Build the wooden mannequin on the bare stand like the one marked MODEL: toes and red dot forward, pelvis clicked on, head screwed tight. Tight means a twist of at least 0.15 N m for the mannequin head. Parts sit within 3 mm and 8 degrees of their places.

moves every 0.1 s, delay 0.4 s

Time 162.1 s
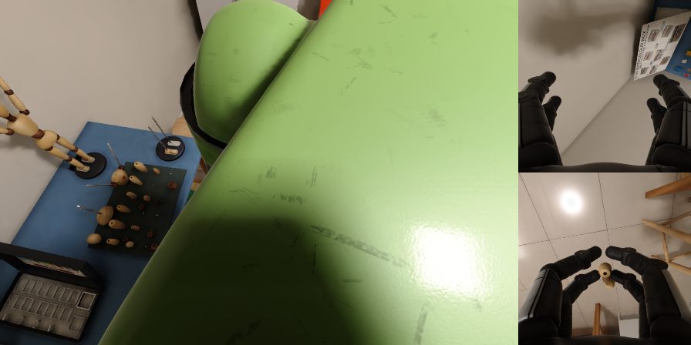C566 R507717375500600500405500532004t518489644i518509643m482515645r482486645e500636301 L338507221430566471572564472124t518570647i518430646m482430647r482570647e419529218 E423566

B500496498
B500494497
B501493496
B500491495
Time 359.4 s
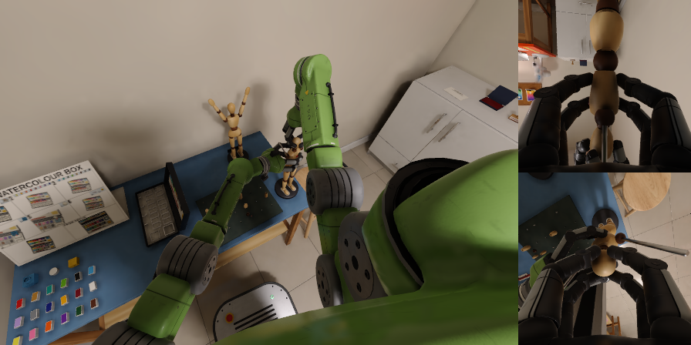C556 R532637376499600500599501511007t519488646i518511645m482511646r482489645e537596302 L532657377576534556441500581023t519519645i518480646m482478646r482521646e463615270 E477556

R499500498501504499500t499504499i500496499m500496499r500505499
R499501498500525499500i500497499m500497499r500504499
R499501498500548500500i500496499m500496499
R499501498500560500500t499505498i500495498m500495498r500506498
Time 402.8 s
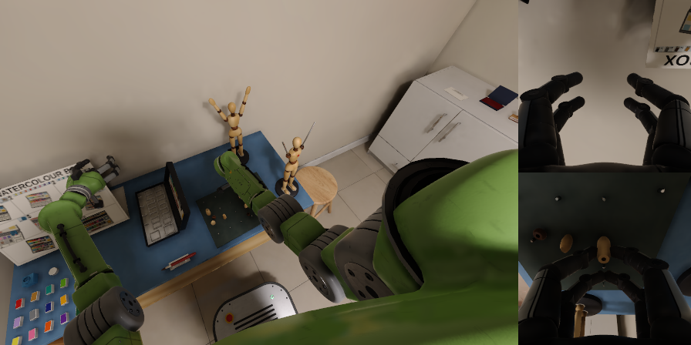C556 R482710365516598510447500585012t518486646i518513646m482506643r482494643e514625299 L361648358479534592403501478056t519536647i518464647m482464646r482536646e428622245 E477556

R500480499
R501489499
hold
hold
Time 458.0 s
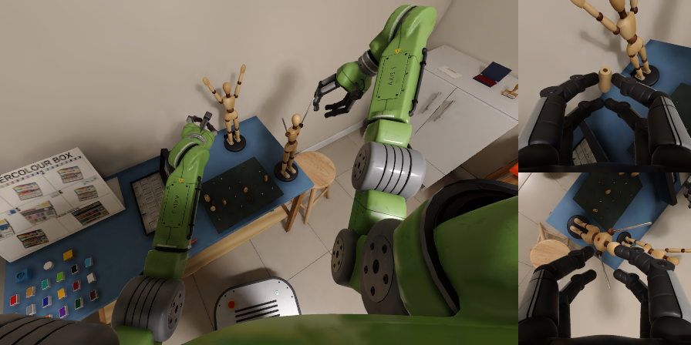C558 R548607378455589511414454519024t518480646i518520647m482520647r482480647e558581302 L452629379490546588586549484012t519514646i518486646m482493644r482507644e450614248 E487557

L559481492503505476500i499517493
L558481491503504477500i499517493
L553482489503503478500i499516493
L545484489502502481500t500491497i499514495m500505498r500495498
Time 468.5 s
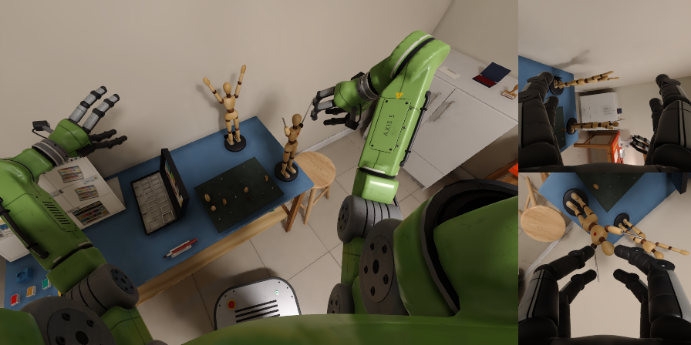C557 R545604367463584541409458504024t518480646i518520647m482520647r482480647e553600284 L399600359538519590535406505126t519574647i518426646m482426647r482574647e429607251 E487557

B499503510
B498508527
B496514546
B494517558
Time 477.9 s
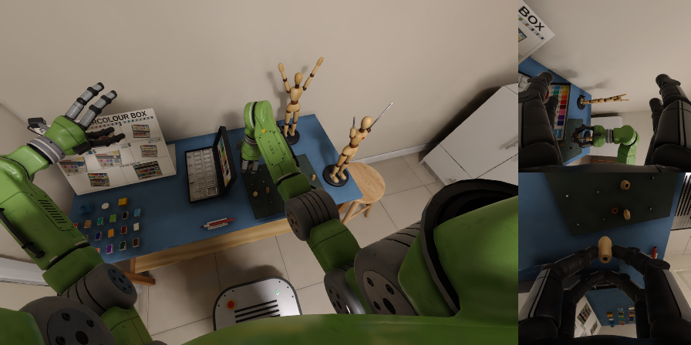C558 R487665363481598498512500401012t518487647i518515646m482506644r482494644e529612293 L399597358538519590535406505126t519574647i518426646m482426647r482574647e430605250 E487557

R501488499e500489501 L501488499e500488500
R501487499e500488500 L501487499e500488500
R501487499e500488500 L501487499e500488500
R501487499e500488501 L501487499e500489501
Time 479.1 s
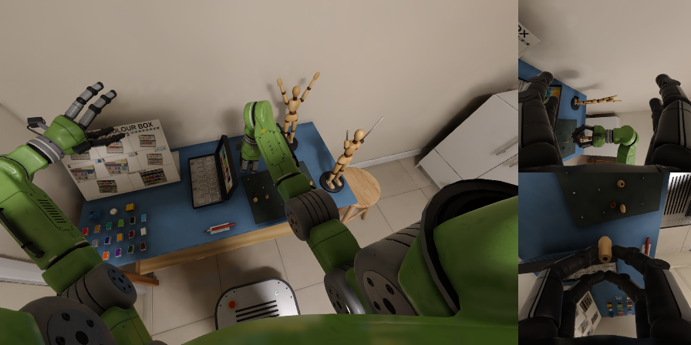C558 R487665363481598498512500401012t518487647i518515646m482506644r482494644e529612293 L399597358538519590535406505126t519574647i518426646m482426647r482574647e430605250 E487557

Re500499500 Le500499500
hold
hold
L501499499 E491500
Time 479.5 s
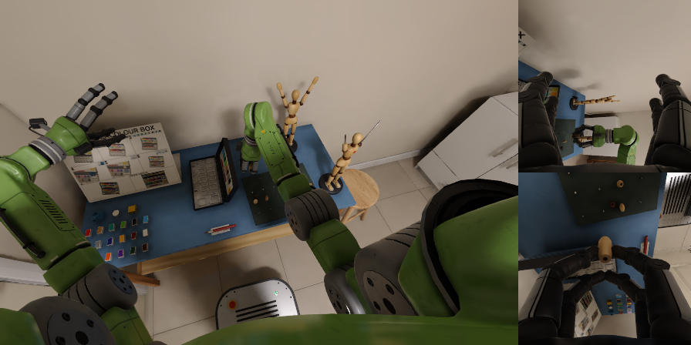C558 R487666363481598498512500401012t518487647i518515646m482506644r482494644e529612293 L399598358538519590535406505126t519574647i518426646m482426647r482574647e430605250 E487557

E469500
E441500
E423500
E428500
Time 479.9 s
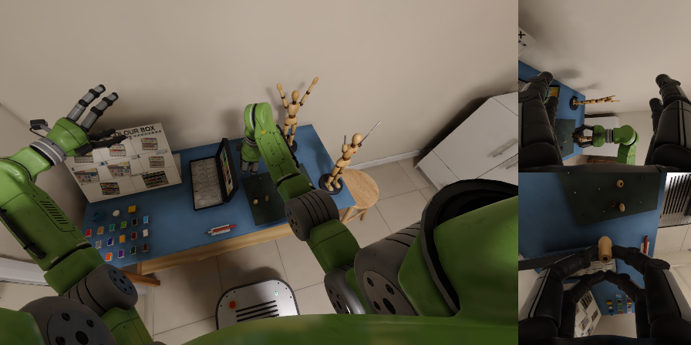C558 R487667363481598498512500401012t518487647i518515646m482506644r482494644e529612293 L399598358538519590535406505126t519574647i518426646m482426647r482574647e430605250 E487557

E452500
hold
Rm500493497r500507497
Rm500494497r500506497
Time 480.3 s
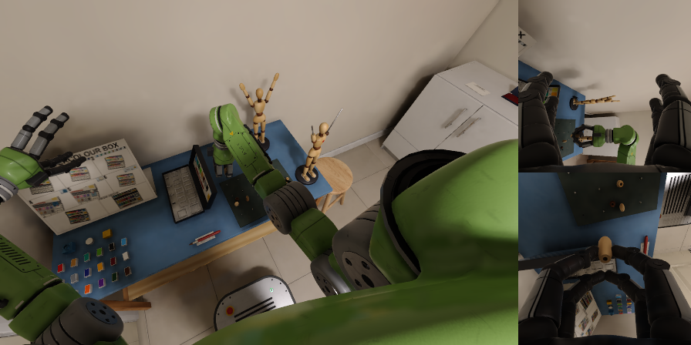C558 R458667357482598493534500406012t518487647i518515646m482506644r482494644e514612298 L374598333517519597533406513126t519574647i518426646m482426647r482574647e428605234 E474557

Rt500513494m500493496r500507496
Rm500494496r500506496
hold
R504497502500502500500i500483494
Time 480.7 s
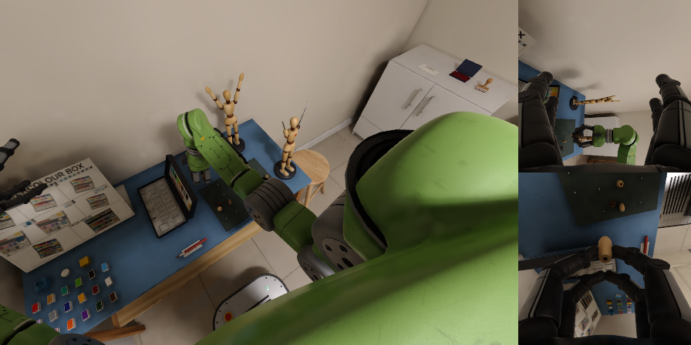C558 R443666351483598491545500411012t518487647i518515646m482506644r482494644e506612300 L362598316505519598531406517126t519574647i518426646m482426647r482574647e428605225 E467557

R513493509500507500500
R525488517500513500500m500493497r500507497
R538482526500521501500m500494497r500506497
R547476534501526501500i500482493m500493498r500507498
R551473538501529500500
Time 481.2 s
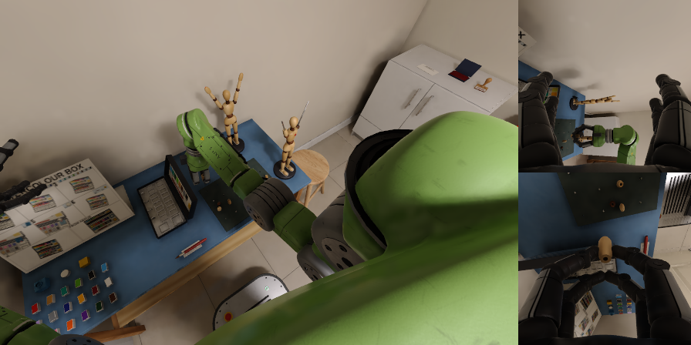C558 R444666351483598491545500410012t518488646i518515647m482506643r482494643e506612300 L362598316505519598531406517126t519574647i518426646m482426647r482574647e428605225 E467557

R552471539500530500500
R552470539500530500500
R552468539500530499500
R551467539496530498500
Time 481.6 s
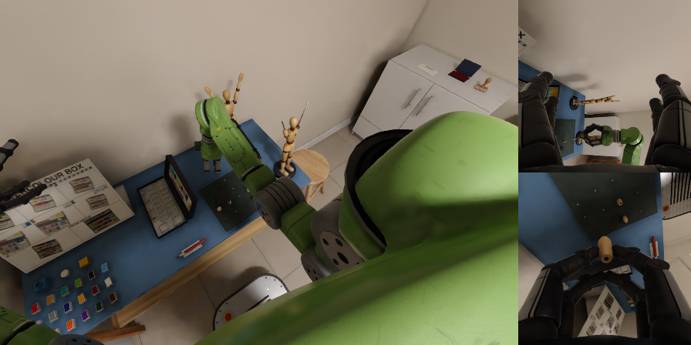C558 R457659361480598497519501402012t518488646i518516647m482506643r482494643e513612301 L362598316505519598531406517126t519574647i518426646m482426647r482574647e428605225 E467557

R550465539492530497500
R550464539486530497500
R549465538483530497500
R548467536482528499500
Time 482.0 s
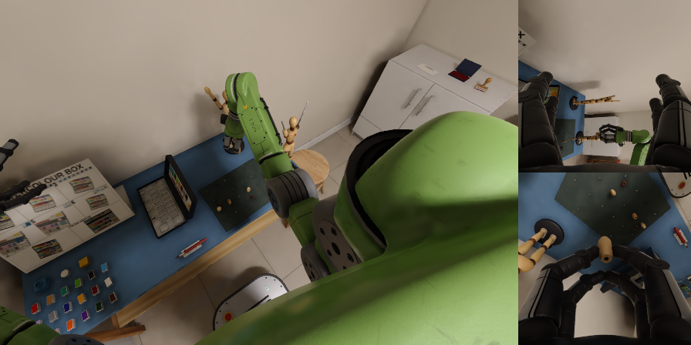C558 R478647378480598505477501403012t518488646i518516647m482506644r482494644e519608306 L362598316505519598531406517126t519574647i518426646m482426647r482574647e428605225 E467557

R547468533483527500500
R549466533487528502500
R553466533492529502500
R557469532497530501500
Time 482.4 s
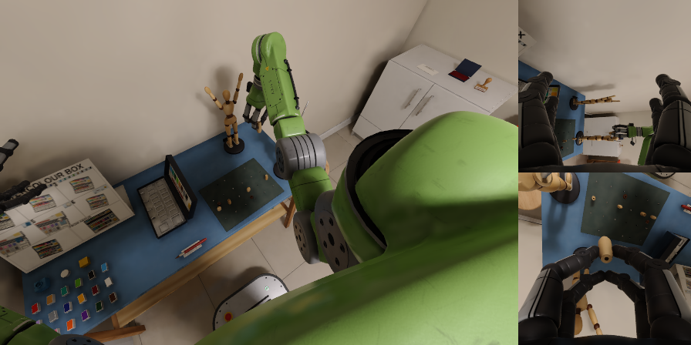C558 R498634394484599495438486423012t518488646i518516647m482506644r482494644e523592324 L362598316505519598531406517126t519574647i518426646m482426647r482574647e428605225 E467557

R558474531500530500500
R558485528501527499500
R555496523501523499500
R540506515502515499500
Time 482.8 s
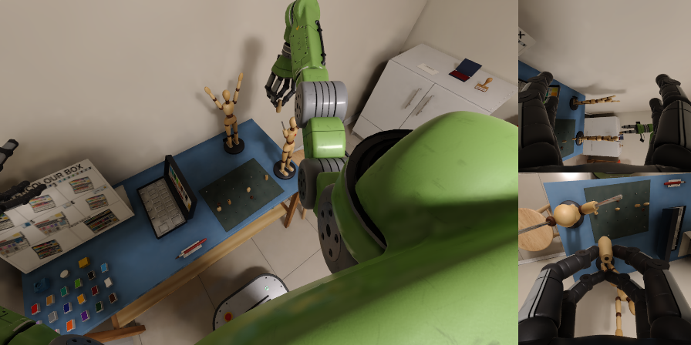C558 R518621407477596482414472457012t518488646i518516647m482506644r482494644e534573342 L362598316505519598531406517126t519574647i518426646m482426647r482574647e428605224 E467557

R524510508
R509508502
R502502500
hold
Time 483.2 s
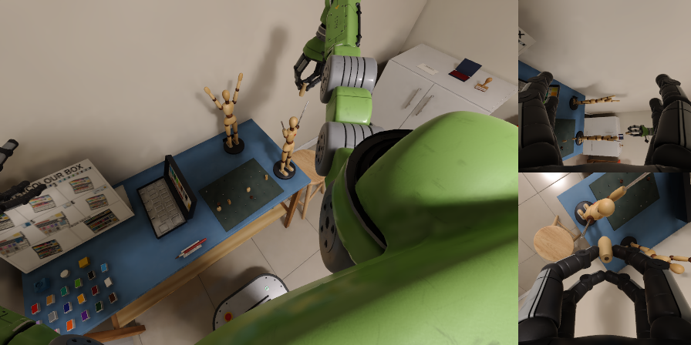C558 R541615419472595489404471493012t518488646i518516647m482506644r482494644e547566350 L362598316505519598531406517126t519574647i518426646m482426647r482574647e427605225 E467557

hold
hold
hold
R499498497
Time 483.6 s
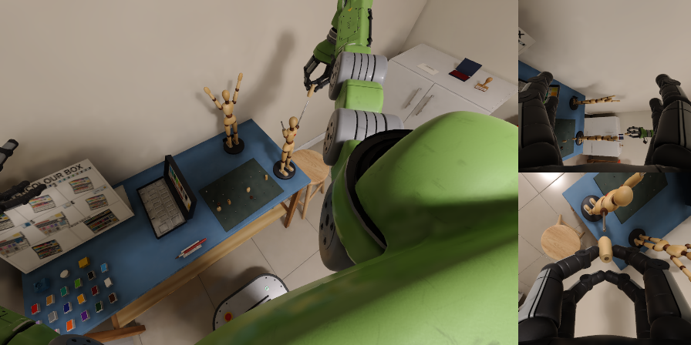C558 R548618422472596492404472498012t518488646i518516647m482506644r482494644e551566351 L362598316505519598531406517126t519574647i518426646m482426647r482574647e427605225 E467557

hold
hold
hold
R500500493499501503500
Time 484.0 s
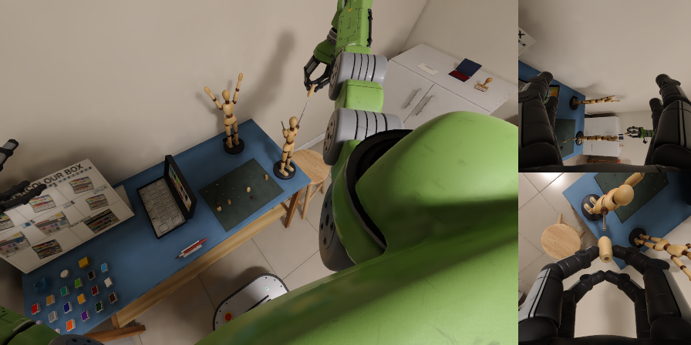C558 R548618422472596492404472498012t518488646i518516647m482506644r482494644e551566351 L362598316505519598531406517126t519574647i518426646m482426647r482574647e427605225 E467557

R501502489497501505500
R501504489
R499504492499500502500t500511495i500481492m500492496r500508496
hold
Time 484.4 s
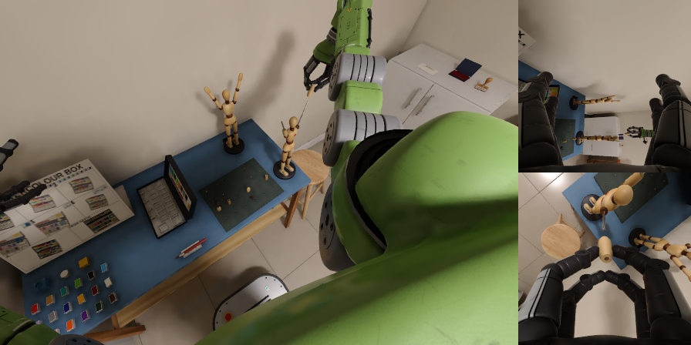C558 R548618422472596492404472498012t518488646i518516647m482506644r482494644e551567351 L362598316505519598531406517126t519574647i518426646m482426647r482574647e427605225 E467557

R499499497500500501500
R499499497
hold
hold
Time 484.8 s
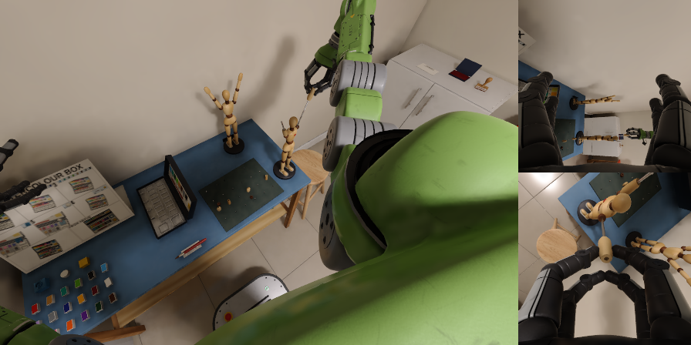C558 R548620419467594490406467500012t518488646i518515647m482506643r482494643e552570350 L362598316505519598531406517126t519574647i518426646m482426647r482574647e427605225 E467557

R500500497
R499502496
R498504495
R498504496
hold
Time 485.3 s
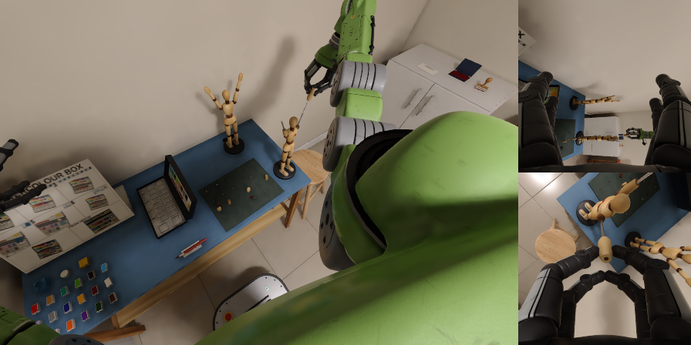C558 R548620419467594490406467500012t518488646i518515647m482506643r482494643e552570350 L362598316505519598531406517126t519574647i518426646m482426647r482574647e427605225 E467557

R499499497
hold
hold
hold
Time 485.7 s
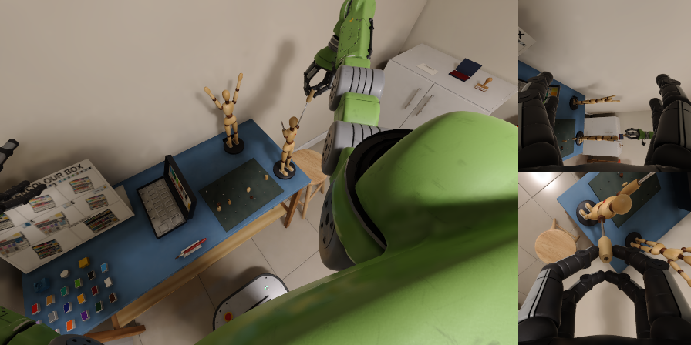C558 R547622418467594490406467500012t518488646i518515647m482506643r482494643e552573349 L362598316505519598531406517126t519574647i518426646m482426647r482574647e427605225 E467557

R497508495
R494517492
R492526490
R491527490
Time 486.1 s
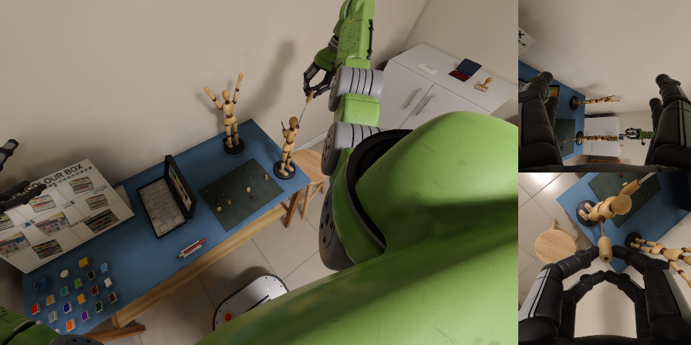C558 R547622418467594490406467500012t518488646i518515647m482506643r482494643e552573349 L362598316505519598531406517126t519574647i518426646m482426647r482574647e427605225 E467557

R491529489
R491529489
R492526490
R494521491
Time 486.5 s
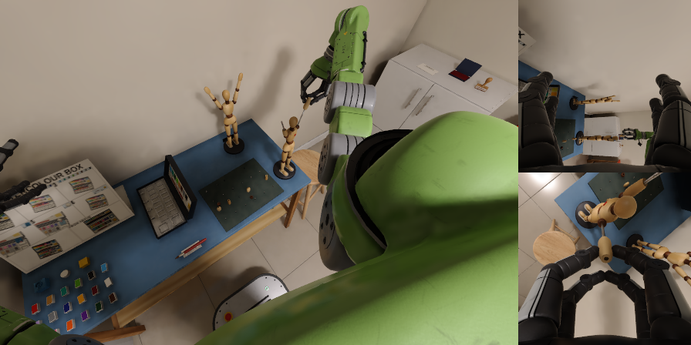C558 R545630416467594490406467500012t518488646i518515647m482506643r482494643e551580347 L362598316505519598531406517126t519574647i518426646m482426647r482574647e427605225 E467557

R496514493
R497508496
R498502498
R499500498
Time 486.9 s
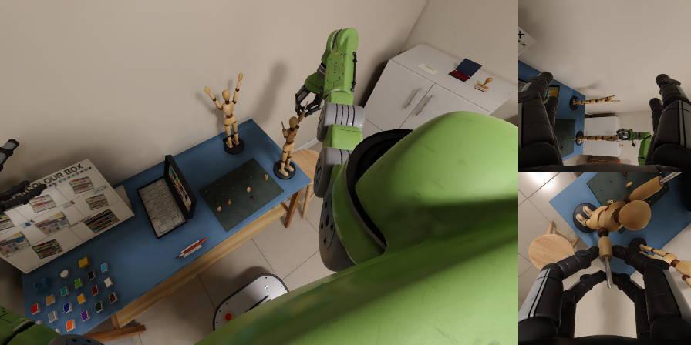C558 R542642412467594490406467500012t518488646i518515647m482506643r482494643e549592344 L362598316505519598531406517126t519574647i518426646m482426647r482574647e427605225 E467557

hold
hold
Rt500508497i500485494m500494497r500506497
Rt500503499i500495498m500498499r500502499
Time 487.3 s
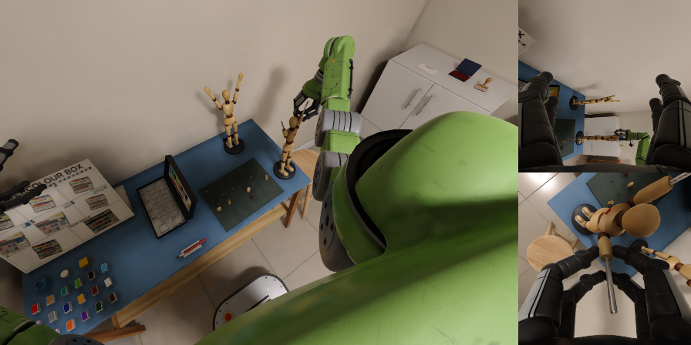C558 R541645412467594490406466500012t518488646i518515647m482506643r482494643e548596342 L362598316505519598531406517126t519574647i518426646m482426647r482574647e427605225 E467557

Rt500499500i500501500m500501500r500499500
Rt500499500m500501500r500499500
Rt500498500i500502500m500502500r500498500
Rt500498500i500502500m500502500r500498500
Rt500495500i500505500m500507501r500493501
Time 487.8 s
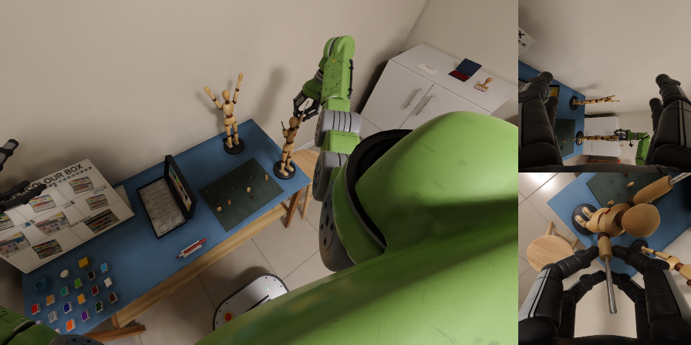C558 R541645412467594490406467500015t518486647i518517647m482507644r482493644e548596342 L362598316505519598531406517126t519574647i518426646m482426647r482574647e427605225 E467557

Ri500503500m500509502r500491502
Ri500501499m500509502r500491502
Rm500506502r500494502
R500497498t500499500m500504501r500496501
R503488501
R506476504
R509464508
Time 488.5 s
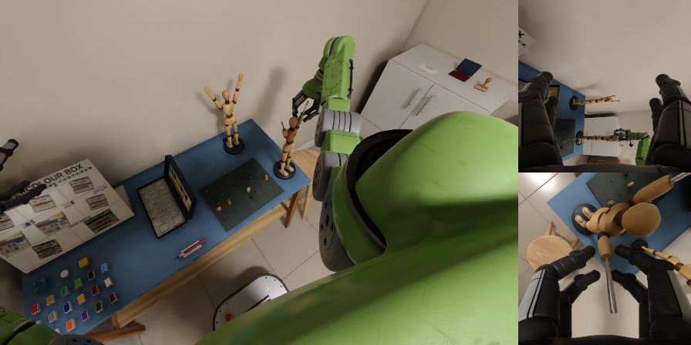C558 R541645412467594490406467500024t518481647i518521647m482516645r482485645e548596342 L362598316505519598531406517126t519574647i518426646m482426647r482574647e427605225 E467557

R511459509r500499500
R510463508
R507474505
R503487501
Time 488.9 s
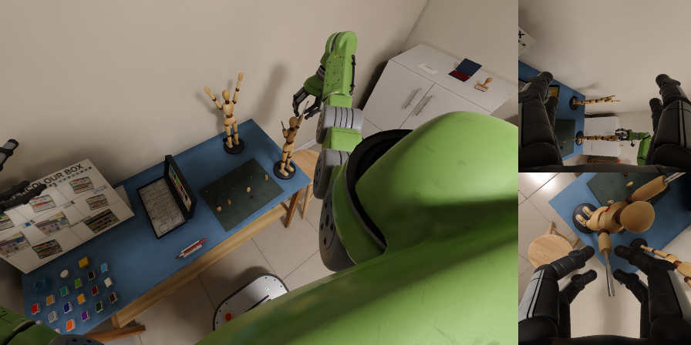C558 R542641413467594490406467500024t518480647i518520646m482519646r482481646e549592344 L362598316505519598531406517126t519574647i518426646m482426647r482574647e427605225 E467557

hold
hold
hold
Rt500497501i500503501m500503501r500497501
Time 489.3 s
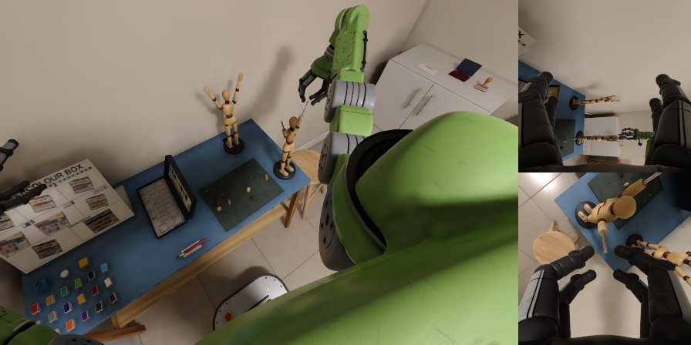C558 R546627417467594490406466500024t518480647i518520646m482519646r482480646e551579348 L362598316505519598531406517126t519574647i518426646m482426647r482574647e427605225 E467557

Rt500484504i500515504m500516504r500485504
Rt500465504i500535504m500535504r500465504
Rt500457500i500546500m500545500r500455500
Rt500463496i500540496m500540496r500460496
Rt500478495
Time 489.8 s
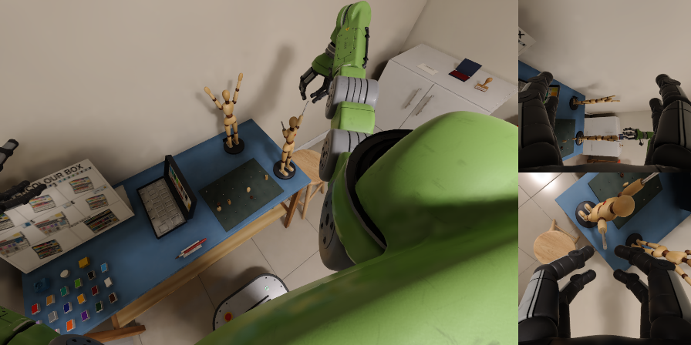C558 R546626417467594490406467500027t518478647i518521647m482521647r482479647e551578348 L362598316505519598531406517126t519574647i518426646m482426647r482574647e427605225 E467557

Rt500489497m500512497
Rr500496499
hold
hold
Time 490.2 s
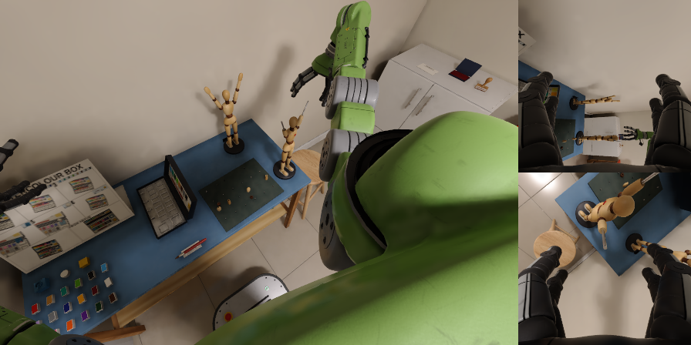C558 R546626417467594490406467500119t518432648i518567649m482567648r482433648e551578348 L362598316505519598531406517126t519574647i518426646m482426647r482574647e427605225 E467557

R500499495t500502500i500499500m500499500r500501500
R501499485500500499500t500510500i500494500m500493500r500507500
R502501472500499498500t500513500i500488500m500488500r500512500
R502504461501498498500t500512500i500488500m500488500r500512500
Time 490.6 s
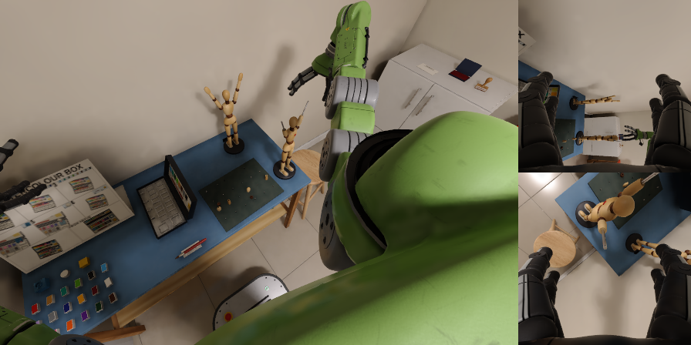C558 R546626417467594490406467500126t518425646i518573647m482574646r482426646e551578348 L362598316505519598531406517126t519574647i518426646m482426647r482574647e427605225 E467557

R501505455501496497500t500508500i500489500m500488500r500511500
R499507451500495496500t500506500i500489500m500488500r500511500
R494514447501492495500t500504500i500489500m500488500r500511500
R489522443502489495500t500505500i500489500m500488500r500511500
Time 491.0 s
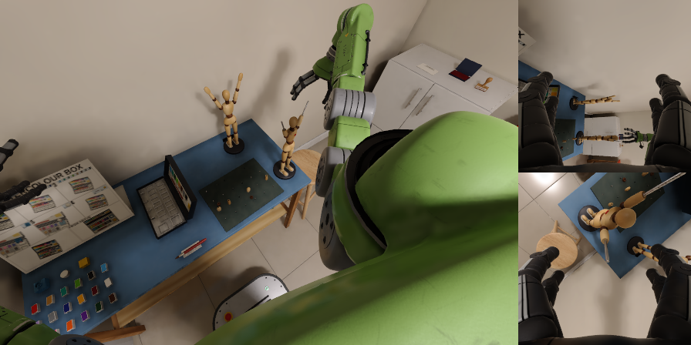C558 R547627410469594490405468499112t518436647i518565647m482565647r482435647e551582344 L362598316505519598531406517126t519574647i518426646m482426647r482574647e427605224 E467557

R481531445503488494500t500506500i500489497m500488496r500511497e479524444
R473538449503487493500t500508500i500488492m500488491r500512493
R466545457502487493500t500509500i500488487m500487486r500512488
R463550464502487493500t500509497i500488486m500489487r500512486
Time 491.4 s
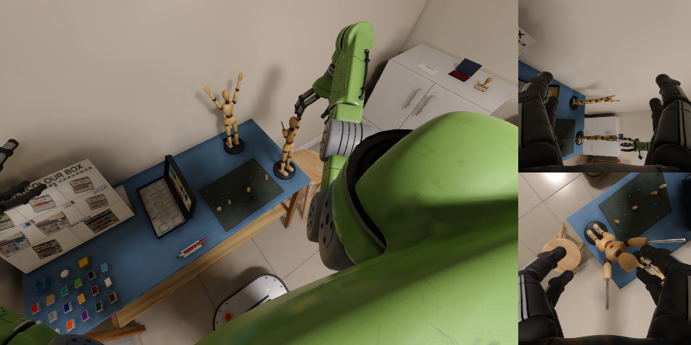C558 R546631390475597492404474490092t518444647i518552647m482551647r482448647e547588325 L362598316505519598531406517126t519574647i518426646m482426647r482574647e427605225 E467557

R461553471501487493500t500509494i500489491m500489492r500511490
R460555476500488492500t500509490i500489496m500490497r500511495
R460555481499488492500t500510487i500490499m500494499r500510499
R460555483499488492500t500511490i500495500m500495500r500505500
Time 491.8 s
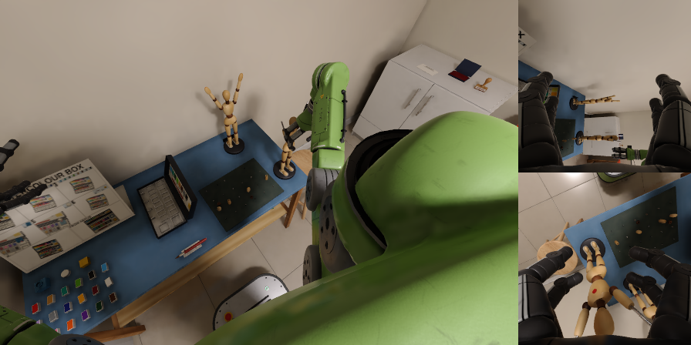C557 R535647372486599494405485472066t518453647i518536637m482534636r482464638e538602303 L362598317505519598531406517126t519574647i518426646m482426647r482574647e427605226 E467557

R460556485498489493500t500509494i500496500m500496500r500505500
R461556487497490494500t500507498
R462557489497494496500t500506499
R464558490497497497500t500505500r500501500
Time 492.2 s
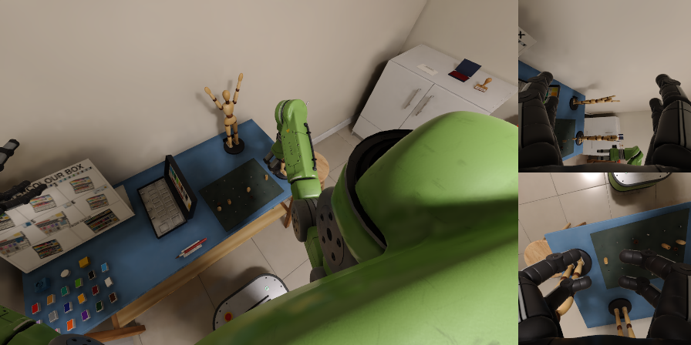C557 R519670363499600493410496456041t518466634i518523631m482524631r482476631e532616292 L362598317505519598531406517126t519574647i518426646m482426647r482574647e427605225 E467557

R468557489497500499500t500504499i500498499m500498499r500502499
R474552489t500504499i500495498m500495498r500505498
R484541490t500499500i500499500m500499500r500500499
R492528493500500502500t500501501i500501501m500501501r500498501
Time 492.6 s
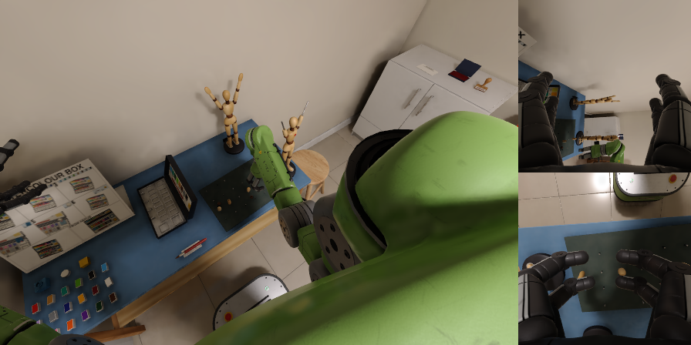C557 R503694358509599488416501446029t518476631i518521631m482521631r482480631e526625293 L362598317505519598531406517126t519574647i518426646m482426647r482574647e428605225 E467557

R498514496r500497501
R500504499
Ri500501500
hold
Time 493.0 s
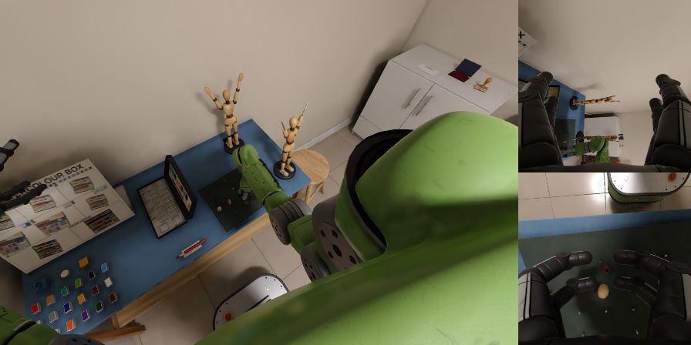C558 R494714353511598485416501446024t518478630i518518630m482518630r482482629e521631296 L362599316505519598531406517126t519574647i518426646m482426647r482574647e428605225 E467557

hold
hold
R501500500
R502500501
hold
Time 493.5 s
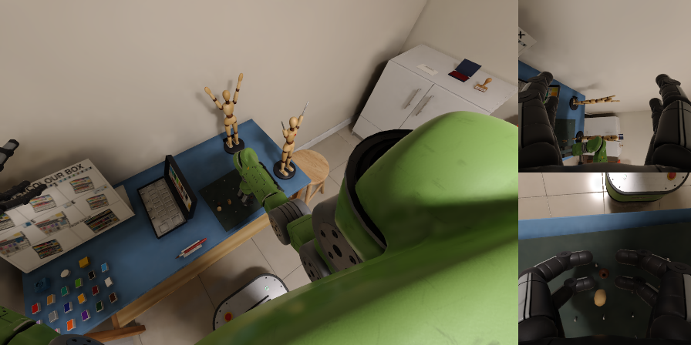C558 R493716353509598485416500445025t518479631i518520631m482520631r482480630e521632296 L362598316505519598531406517126t519574647i518426646m482426647r482574647e428605225 E467557

hold
hold
R500506500
R499513500
R499514500
